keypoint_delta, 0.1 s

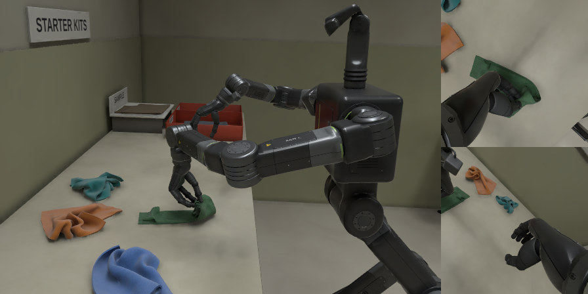R -47 400 1481, -9 100 -1, -99 -9 -15, 40, tips 15 19 124, 21 74 125, 4 74 125, -13 75 122, -28 77 109. L -57 542 1177, 62 74 -24, 69 -67 -27, 4, tips 15 -34 125, 22 -52 126, 5 -53 126, -12 -48 122, -27 -49 109. Base. Camera 602, 1 29 96, 100 -4 0

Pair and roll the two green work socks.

R500500500505501501496500500t500500500i500501500m500500500l500500500 L480513501510491507517487502t502484495i499510496m500504498r500500500l500500500 B500500500
